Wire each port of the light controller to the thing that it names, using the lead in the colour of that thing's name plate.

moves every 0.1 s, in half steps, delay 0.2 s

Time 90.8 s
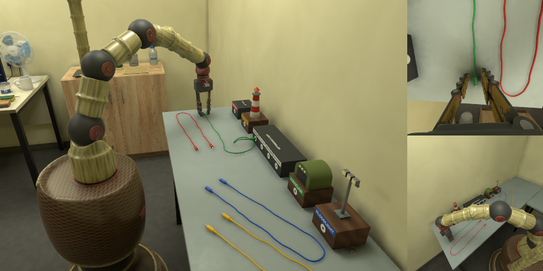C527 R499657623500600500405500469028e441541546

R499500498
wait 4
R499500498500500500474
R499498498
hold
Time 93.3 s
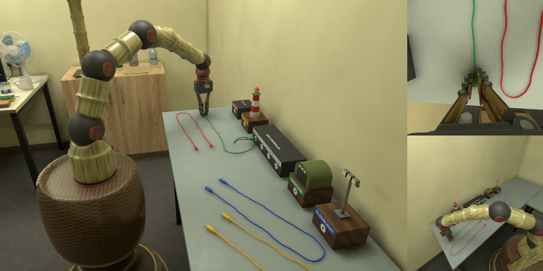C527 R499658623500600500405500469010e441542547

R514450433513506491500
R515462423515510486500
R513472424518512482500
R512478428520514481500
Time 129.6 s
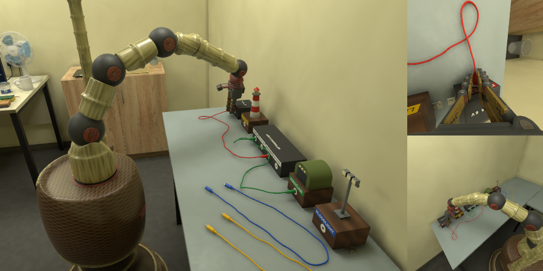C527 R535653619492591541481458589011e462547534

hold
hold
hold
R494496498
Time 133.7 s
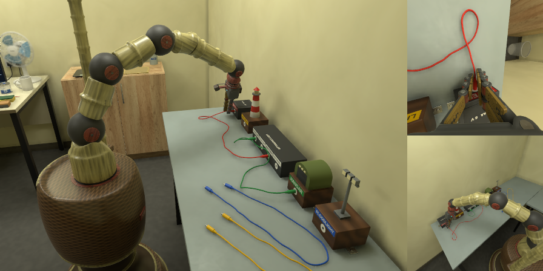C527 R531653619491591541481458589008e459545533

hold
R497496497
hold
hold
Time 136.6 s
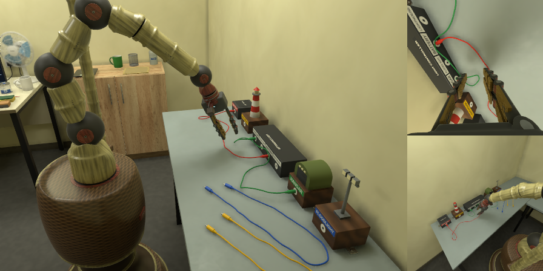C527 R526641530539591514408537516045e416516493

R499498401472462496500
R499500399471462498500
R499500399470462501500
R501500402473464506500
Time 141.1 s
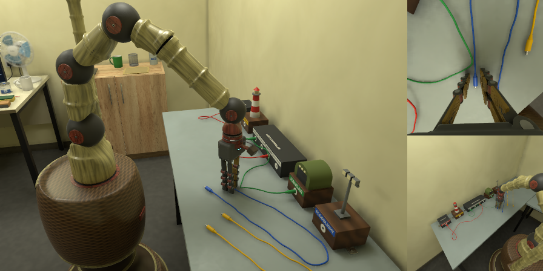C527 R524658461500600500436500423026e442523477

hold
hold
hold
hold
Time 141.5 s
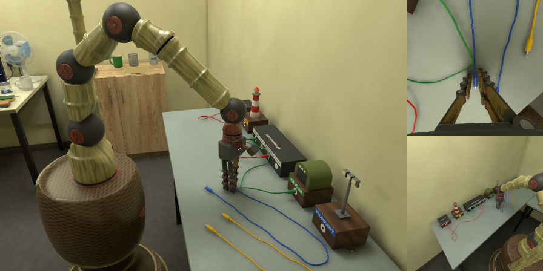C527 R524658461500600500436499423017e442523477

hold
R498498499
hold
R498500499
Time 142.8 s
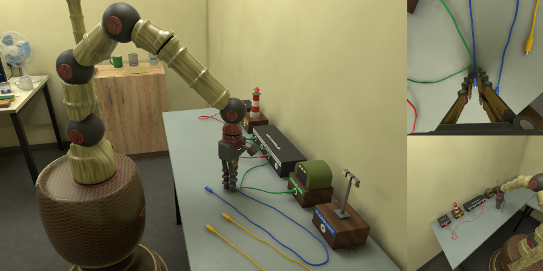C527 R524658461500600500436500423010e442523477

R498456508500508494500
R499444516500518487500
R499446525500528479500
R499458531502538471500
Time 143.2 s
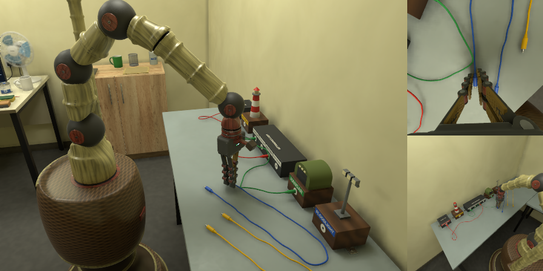C527 R524652462503600499433502426010e438521478

R500466534506542468500
R500474535509542469500
R499480537513542471500
R500482540516542474500
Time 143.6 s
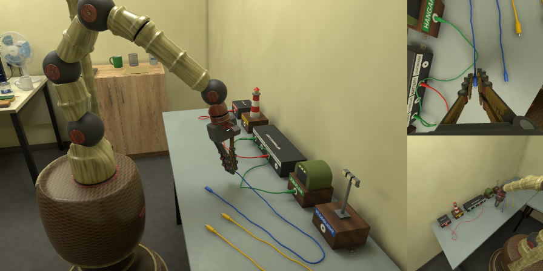C527 R524643469524597497416519448010e424516482

R502484542520544481500
R503488545522544488500
R505490545525544493500
R505492545526544497500
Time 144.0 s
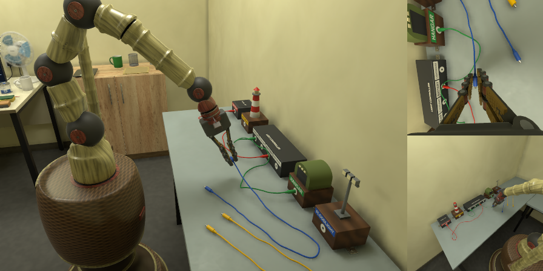C527 R525640479539592498409538482010e413514485

R503492545525544499500
R503494545525544499500
R503496545527544500500
R504498547527544500500
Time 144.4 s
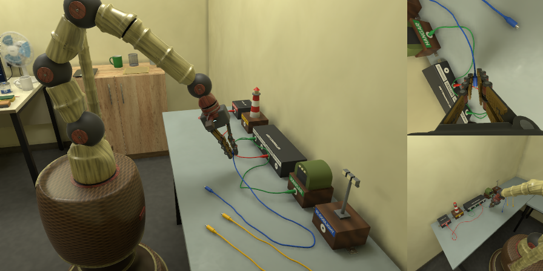C527 R526640488540592500410540515010e413514486

R505502545527544502500
R505504545525544506500
R505506545524546510500
R507508544523546515500
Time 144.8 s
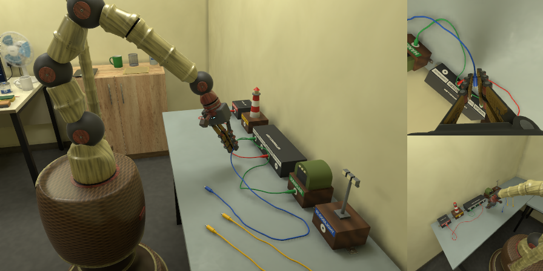C527 R528640499540592504423531556010e414514488

R509510540518544524500
R512514537514542529500
R513518533511542531500
R513522531507540531500
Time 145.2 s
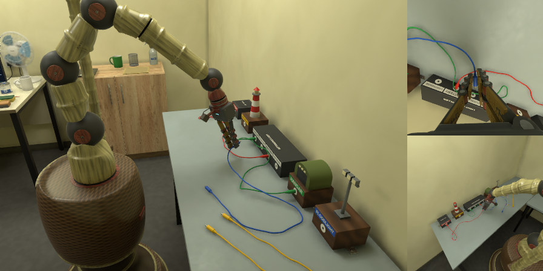C527 R530643509528596505444512582010e423516490

R518526531504538528500
R521530527501534525500
R525526520501524517500
R527520515500514508500
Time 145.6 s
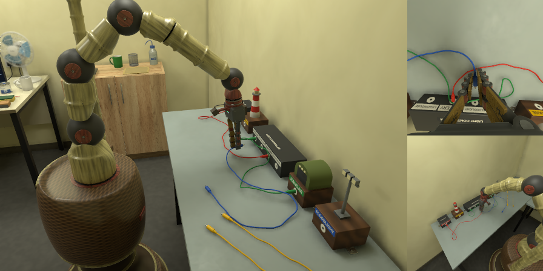C527 R534649516506600503470499595011e440521495

R522510509499506502500
R515502505
R510498501
R506498500
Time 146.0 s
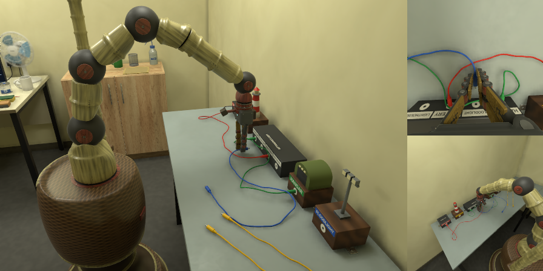C527 R540653520499600502480498598011e451527498

hold
hold
hold
hold
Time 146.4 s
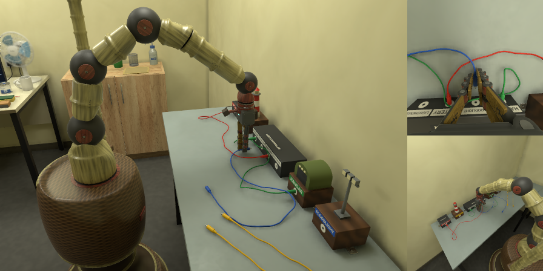C527 R541654520500600502479498598011e453528499

R499496498
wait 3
R506494500
R518494501
R532494506499502502500
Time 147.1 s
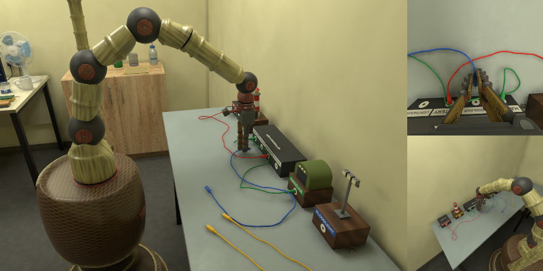C527 R541654520500600502479498598011e453528499

R540494506
R536494507
R524496503
R516494503
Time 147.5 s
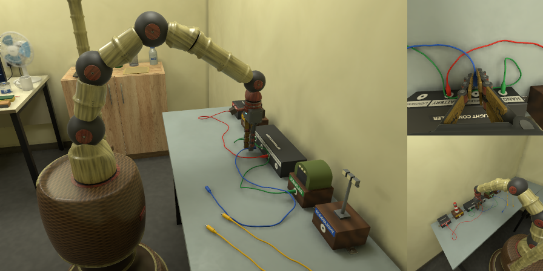C527 R549653521498600502480498598011e458531500

R512494502
R510496501
R510498501
hold
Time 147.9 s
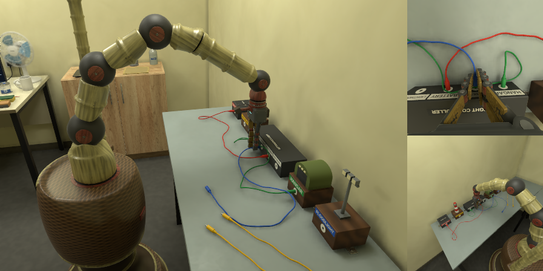C527 R552653522499600502480498598011e462533500

hold
R510496501501500496500
R512496502
R516494503
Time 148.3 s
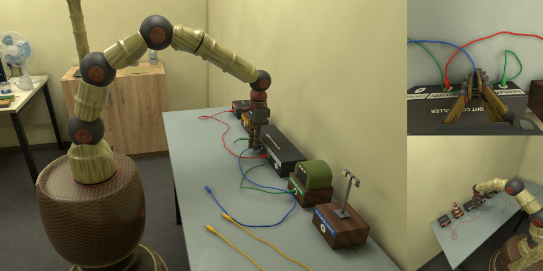C527 R553653522498600502480498598011e463534501

R520492502502500494500
R524490503502500492500
R522488503503500490500
R520488502
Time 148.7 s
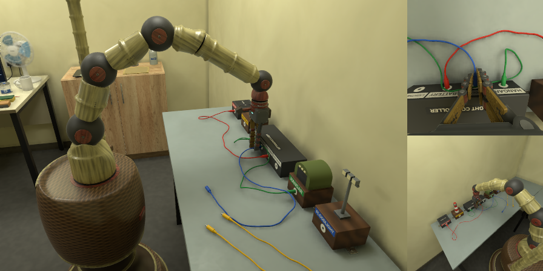C527 R554653522498600502480498598011e464535501

hold
hold
R510490501500502494500
R501492498501502496500
R490492497
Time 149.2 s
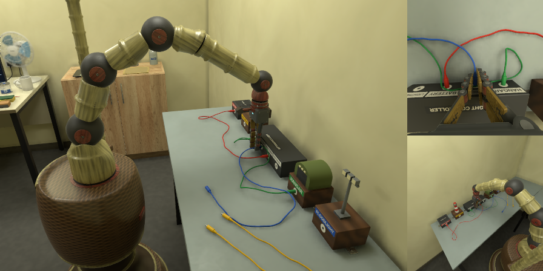C527 R554653522498600502479497598011e464535501

R479494494501502498500
R469494493
R459494490
R469494493
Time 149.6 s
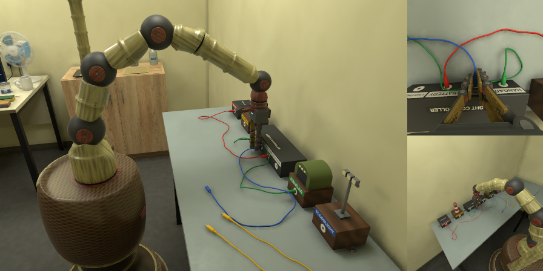C527 R554653522500600503480497598011e462533500

R478496495
R487500496
R492498498
hold
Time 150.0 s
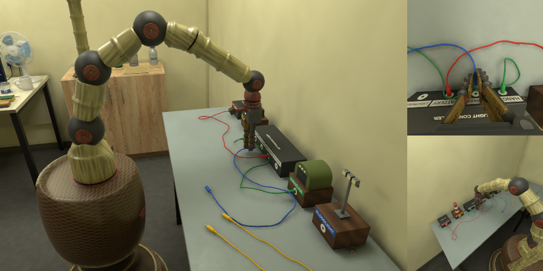C527 R547653521500600502481498598010e457530500

hold
hold
R499490498
R499482498
R501476498
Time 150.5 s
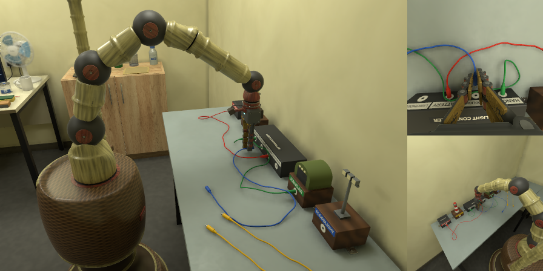C527 R546653521499600502480498598010e457530499

R504474501
R512478502
R518486503
R520494502
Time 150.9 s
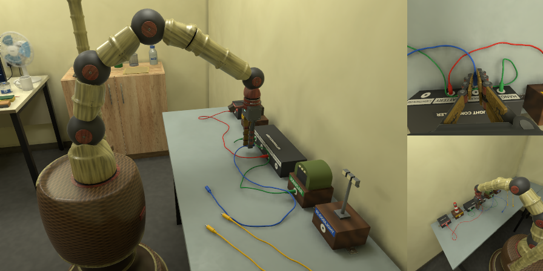C527 R547649521499600502480498598010e456529499

R518498503
R510502501
R506504500
R502508499
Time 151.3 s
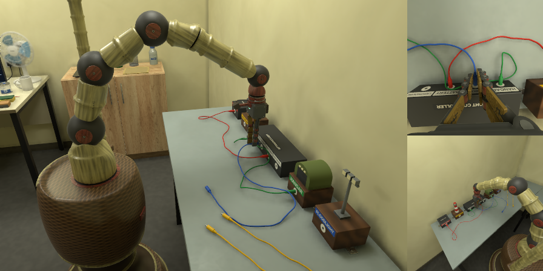C527 R551648522499600502480498598010e459531500

R498512499
R498512499
R498510499
R499506498
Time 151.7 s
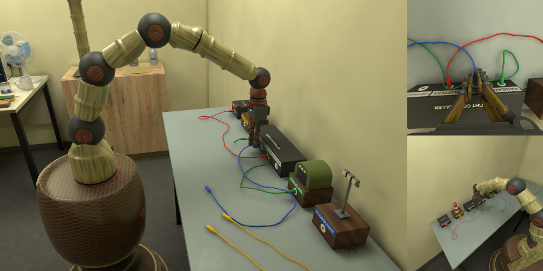C527 R553651522499600502480498598010e461532500

R499502498
hold
hold
hold
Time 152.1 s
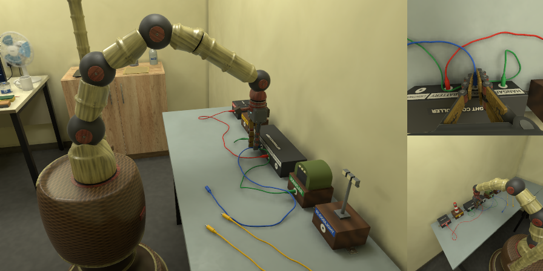C527 R553653522499600502480498598010e462533500

R500498500
R504498501
R508496500
R512496502
R516494503501500496500
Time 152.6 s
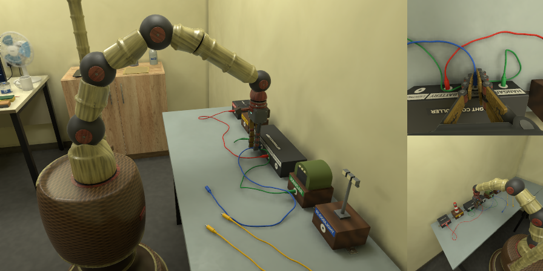C527 R553653522499600502480498598010e462533501

R518492501
R522490503502500494500
R524490503502500492500
hold
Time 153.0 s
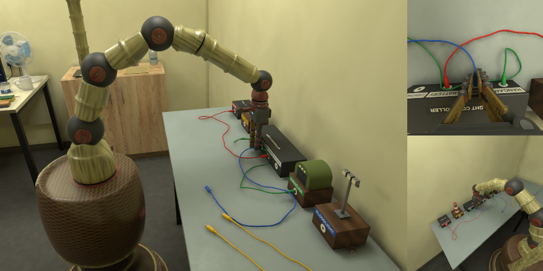C527 R554653522498600502480497598010e464535501

hold
R518490503
hold
R518490503500500492500
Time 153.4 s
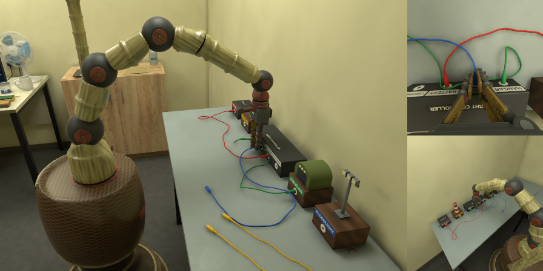C527 R555653523498600503480497598010e465535501

hold
hold
R508492500502500494500
R501494498501500496500
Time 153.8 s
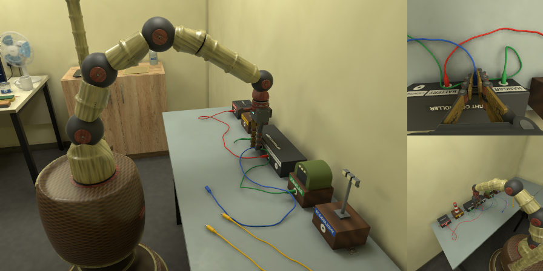C527 R555653523498600502480498598010e465535501

R496496499501500498500
R494496498500500500500
hold
hold
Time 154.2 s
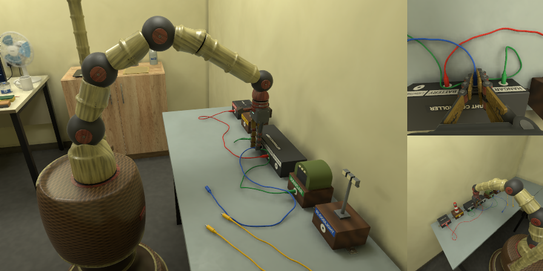C527 R555653523499600502480498598010e464534501

R494496498
hold
hold
R496496499
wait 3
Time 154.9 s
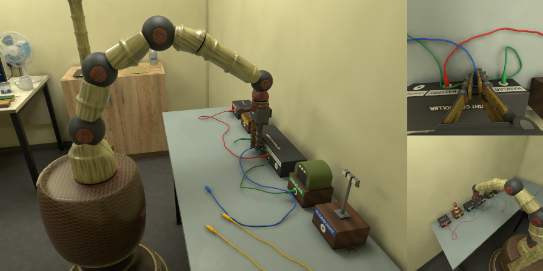C527 R555653523499600502480498598010e463534501

R496496499500500500516
hold
hold
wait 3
R499496498
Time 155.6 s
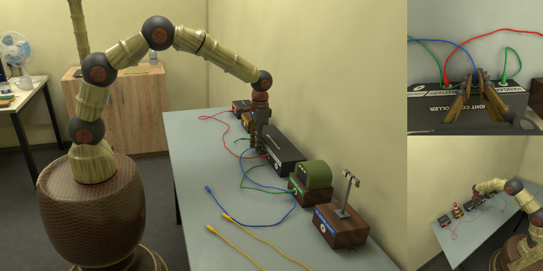C527 R555653523499600502480498598020e463534501

hold
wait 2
R493486496
R486472491
R475460480502496494500
